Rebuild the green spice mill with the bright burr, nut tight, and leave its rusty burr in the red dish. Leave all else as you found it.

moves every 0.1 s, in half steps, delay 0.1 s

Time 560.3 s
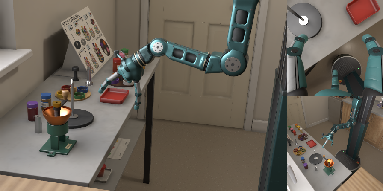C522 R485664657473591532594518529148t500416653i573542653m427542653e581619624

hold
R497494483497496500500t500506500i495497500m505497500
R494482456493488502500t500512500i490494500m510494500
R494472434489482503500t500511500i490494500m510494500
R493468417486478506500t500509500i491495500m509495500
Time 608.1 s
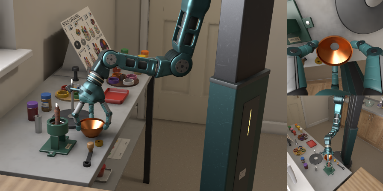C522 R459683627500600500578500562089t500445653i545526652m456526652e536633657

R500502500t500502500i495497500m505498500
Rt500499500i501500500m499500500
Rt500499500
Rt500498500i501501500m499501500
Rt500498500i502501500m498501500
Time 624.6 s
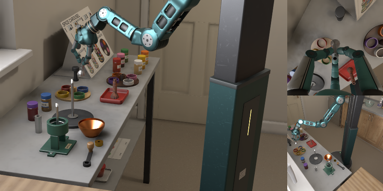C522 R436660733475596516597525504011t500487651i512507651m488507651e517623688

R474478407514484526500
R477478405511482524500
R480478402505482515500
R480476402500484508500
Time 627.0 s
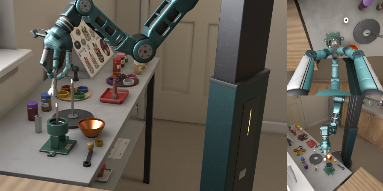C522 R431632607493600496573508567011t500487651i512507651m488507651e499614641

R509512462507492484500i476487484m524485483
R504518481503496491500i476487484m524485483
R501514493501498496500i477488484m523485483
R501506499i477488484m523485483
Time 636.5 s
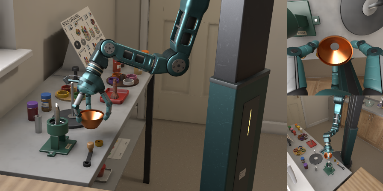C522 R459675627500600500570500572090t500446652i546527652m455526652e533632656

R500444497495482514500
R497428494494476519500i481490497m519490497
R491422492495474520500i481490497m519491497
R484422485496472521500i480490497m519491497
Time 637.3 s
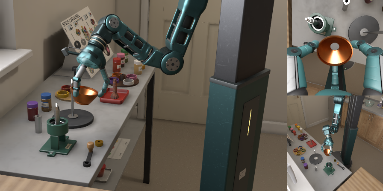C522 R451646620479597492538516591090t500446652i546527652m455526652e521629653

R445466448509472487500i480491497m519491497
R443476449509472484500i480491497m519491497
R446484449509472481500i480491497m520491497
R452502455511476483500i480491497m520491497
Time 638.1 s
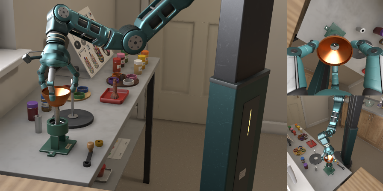C522 R433647602501600501506499600090t500446652i546527652m455526652e493609641

R503560503i480491497m520492497
R501544501i480492497m520492497
R500530500i480492497m520492497
R500516500i480492497m520492497
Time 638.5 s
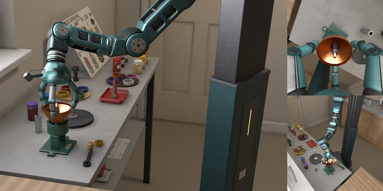C522 R433659602501600500506500600090t500446652i546527652m455526652e495611641

R501508501i480492497m520492497
Ri480492497m520492497
Ri480492497m520492497
Ri480492497m520492497
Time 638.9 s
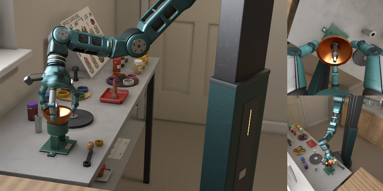C522 R433661602500600500506500600090t500446652i546526652m455526652e496611642

Ri480492497m520492497
Rt500508500i480492497m520492497
Rt500503501i486495500m513496500
Rt500491503i501503503m499503503
Rt500479502i518511503m481511503
Rt500474499i524514500m475515500
Rt500481498i519511498m480511498
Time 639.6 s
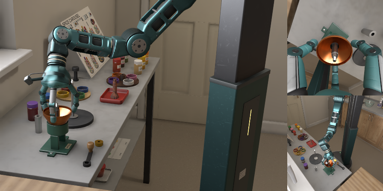C522 R433661602501600500506500600116t500430655i556532656m444532656e496611642

Rt500490498i512507497m488507497
Rt500498499
Rt500498499
hold
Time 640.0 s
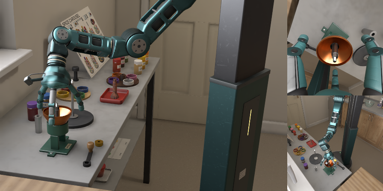C522 R433661602501600500506500600148t500417653i572542653m428542653e496611642

R499496499500500503500t500505500i498499500m502499500
R503470497495500511500t500514500i493496499m507496499
R510444493488500522500i490495499m509495499
R523436481485500527500t500509499i491495499m509495499
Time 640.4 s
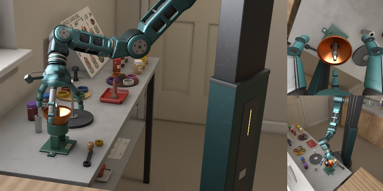C522 R433657601494600497506503600137t500426653i567539653m433539653e500615643

R539440468484500529500t500505500i490494500m510494500
R554458452481496526500t500504500i489494500m511494500
R560480439481494523500t500504500i489494500m511494500
R563502433481494520500t500506500i489494500m510494500
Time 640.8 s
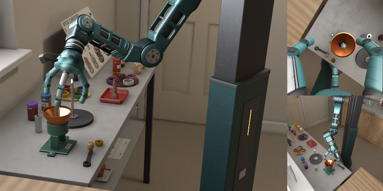C522 R442645593474595484502518598112t500433652i555532652m445532652e513624644

R563522433482494516500t500507500i489494500m510494500
R558546442492494503500t500508500i489494500m511494500
R547564450502496489500t500508500i489494497m510494498
R531578461512498478500t500509500i490494492m510494493
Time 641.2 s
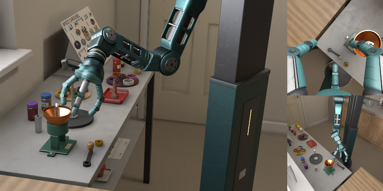C522 R455652579469591474497526597087t500442652i542524652m457525652e524628643

R520586470516500474500t500509500i490494488m510494489
R513588480518500475500t500510500i489494487m511494486
R509584487519502477500t500512493i496498493m509495490
R504570493519502480500t500512489i497498496m503498495
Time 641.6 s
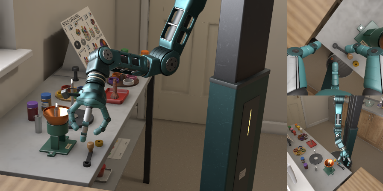C522 R460674573488599489501511599055t500456651i527516638m473516638e519625637

R503558497516502482500t500511486i498499499m502499499
R501544499512502487500t500510492i501500500
R500532497508502491500t500504500i497498498m505497498
R499518499504500496500t500497503i498499500m501500500
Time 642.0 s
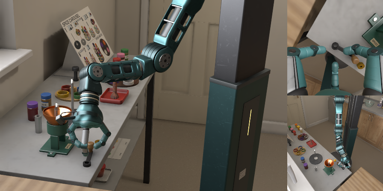C522 R461684573499600499503501600044t500469639i527515637m475514636e514620632

R500506500501500499500t500501497i498499500
hold
R501500501t500502497i498499499m501499499
Rt500503498i493496496m506496497
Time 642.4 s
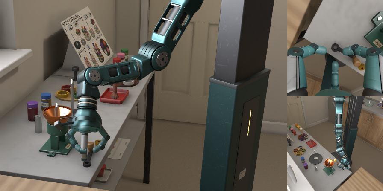C522 R461685572500600500503500600042t500469637i525514637m475514636e513619631

Rt500502500i500500499m500500501
R500504500i502501501m498501501
R500522500
R499540501501502499500
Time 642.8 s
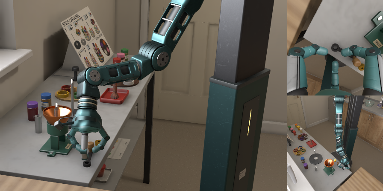C522 R461686573500600500503500600039t500471637i524514636m476514636e513619631

R499544501
R497538500500502500500
R500528500
R500516500
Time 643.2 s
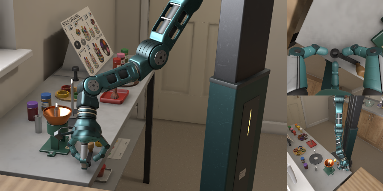C522 R460695573501600501505499600040t500471637i524514636m475514636e510617629

R500506500499500501500
hold
hold
Rt500505500i496497500m504497500
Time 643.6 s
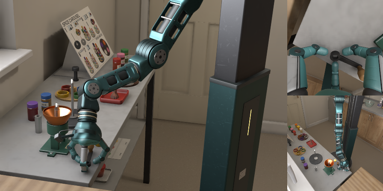C522 R460696573500600500505500600040t500472636i524514636m475514636e510617629

Rt500511500i491495500m509495500
Rt500511500i490494500m510494500
Rt500503500i496498500m504498500
Rt500503498i493496496m507496496
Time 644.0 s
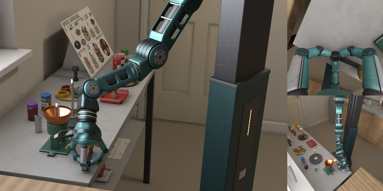C522 R460696573500600500505500600021t500481636i516509636m483510636e510617629

Rt500508494i487492490m513492490
Rt500512491i482490485m518490485
Ri484490487m517490487
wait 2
R500498500
R500494500
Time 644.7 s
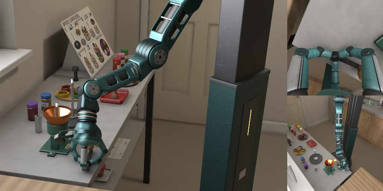C522 R461696573500600500505500600018t500483634i515509634m485509635e510617629

R500484500
R500474500
R500468500
R500466500
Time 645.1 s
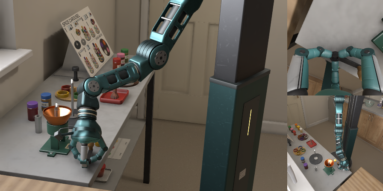C522 R461691573500600500505500600018t500483634i515509635m485509635e512619630

R500472500
hold
hold
R500500500
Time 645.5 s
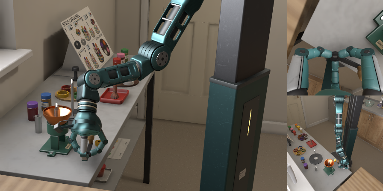C522 R461688573500600500505500600018t500483634i515509635m485509635e513619631

R500498500
hold
hold
R500472503492498509500
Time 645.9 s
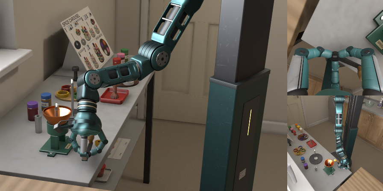C522 R461688573500600500505500600018t500483634i515509635m485509635e513619631

R500440503482496519500
R500424508477496525500
R495416514477496528500
R487410520477498528500
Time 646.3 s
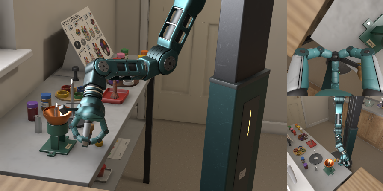C522 R459672574483597484501516599018t500483634i515509635m485509635e522627640

R477410528480498528500
R465418541488500522500
R452426551499502513500
R440440561508504500500
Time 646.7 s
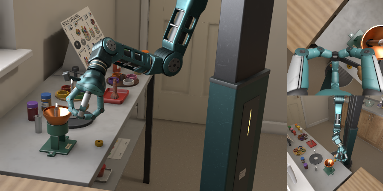C522 R450652584467591475497525597018t500483634i515509635m485509635e523628645

R430458569517506488500
R429478570521506481500
R431496567519504480500t500510493i484490487m516489486
R449522551516502480500
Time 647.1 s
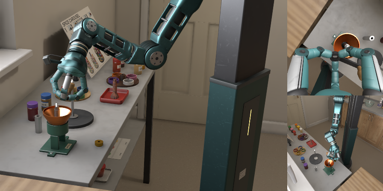C522 R437648598478597488503513599018t500483634i515509635m485509635e507620644

R471542531511502483500
R488542513507500490500
R497532503
R500520500
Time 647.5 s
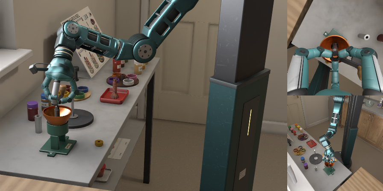C522 R433656602487599494504507600018t500483634i515509635m485509635e502617644

R501510499
hold
Ri484489487m516489486
Ri484489487m516489486
Ri484489487m516489486
R501500501i484489487m516489486
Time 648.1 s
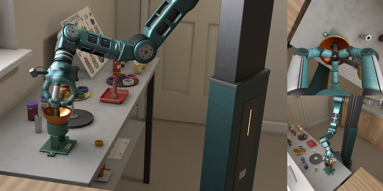C522 R433658602486599494504507600018t500483634i515509635m485509635e502617644

R501502501500502500500i484489487m516489486
R501504501i484489487m516489486
R500504500i484489487m516489486
R497502497i484489487m516489486
R494502497i484489487m516489486
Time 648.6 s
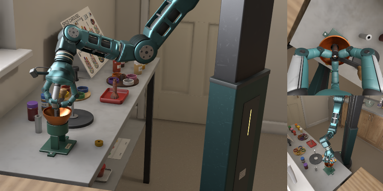C522 R433658602486599494505507600018t500483634i515509635m485509635e502617644

R493504496t500510494i484489487m516489486
R494504497501500496500i484489486m516489485
R494500497505500491500i484489487m516489486
R496500499507500487500i484489486m516489485
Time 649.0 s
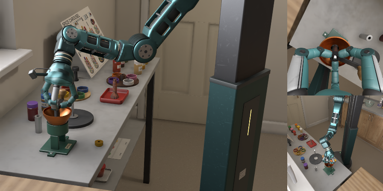C522 R432659602490599495505505600018t500483634i515509635m485509635e500615643

R499500499508500486500i484489486m516489485
R500500500507500487500i484489486m516489485
R501500501505500491500i484489486m516489485
Ri484489486m516489485
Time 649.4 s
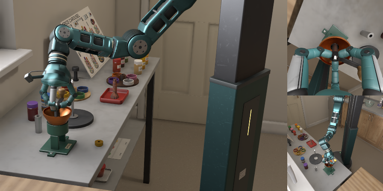C522 R432659602498600500505500600018t500483634i515509635m485509635e496611641

R503498500i484489486m516489485
Ri484489486m516488485
Ri484489486m516488485
R500502500i484489486m516488485
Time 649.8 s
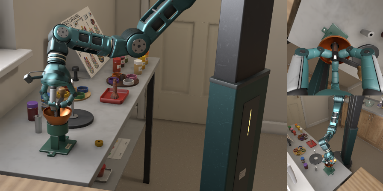C522 R433659602499600501505499600018t500483634i515509635m485509635e496611641

R500504500i484489486m516488485
R500508500i484489486m516488485
R501508501i484489486m516488486
R501506501i484489486m516488486
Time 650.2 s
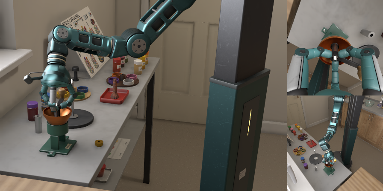C522 R433661602499600501505499600018t500483634i515509635m485509635e496611641

Ri484489486m516488486
Ri484489486m516488485
Ri484489486m516488486
Ri484489486m516488486
Rt500508495i488491490m513491490
R500504500t500503498i495497497m505497497
R500506500t500499500i500500501m500500501
Rt500498500i501501500m499501500
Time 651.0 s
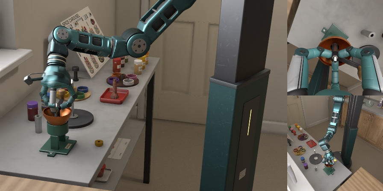C522 R433661602499600501505499600019t500482634i515509635m485509635e496611641

R501504501t500498500i502501500m498501500
Rt500498500i502501500m498501500
Rt500494500i505503500m495503500
R500494500t500492501i507504501m493504501
